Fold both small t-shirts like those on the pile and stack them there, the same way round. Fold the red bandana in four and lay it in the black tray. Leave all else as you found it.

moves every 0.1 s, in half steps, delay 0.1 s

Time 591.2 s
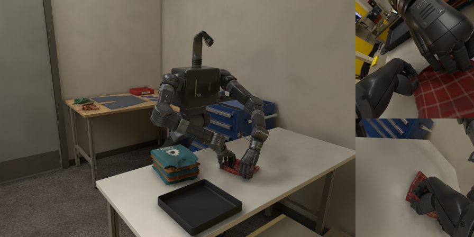C517 R564662577504600506564493577008t516540621i521561624m504565624r488564621l472565609e480586568 L588662557502600502565497576005t517456619i520439623m504435624r487435622l472433610e617592646

R504498507i500498500m500498500r500497500l500497500 L507500508t500497500i500504500m500503500r500503500l500503500
R504500507t500503500i500497500m500497500 L505500509t500495499i500505499m500504500r500503500l500502500
R504500507t501510496i500494498m500496499r500498500 L504500507t501493497i500507498m500505499l500502500
R504498507t501512496i499493498m500495499r500498500l500498500 L504500507t501493497i500507498m500505499r500503500l501503500
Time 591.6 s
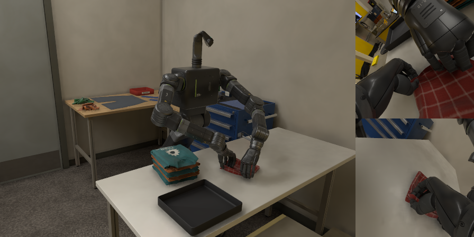C517 R564662578504600505564493576006t516540622i521559624m504563624r488560621l472562609e480586568 L589662558502600503564497576001t516455620i520441624m504438624r487439622l472437610e618592647

R504498507t501511496i499493498m500496499r500498500 L504500507t501492497
R504498507l500498500 L505500509i500507498e508494502
R504500507t502510496i500492498m500496499r500498500l500498500 L505500509t501492497i500508498m500503499r500502500l500502500
R504500507l500498500e503496498 L505500509t501491497
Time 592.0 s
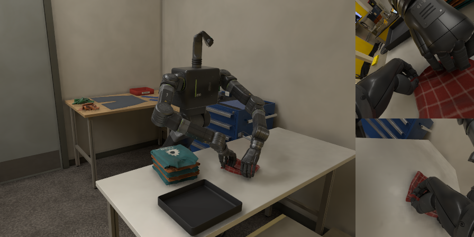C517 R565662579504600505564493576000t515544621i520558624m504560624r488558621l472560609e481586568 L589661559502600502565497576000t517454620i521441624m504441624r487442622l473440610e620591648

Ri500492497r500498500e503494498 Li499509498
Rt502512495i500491497m500496499l500498500 Li499510497m500503499r500501500l500501500
Lt501490496r500502500l500502500
Rr500499500
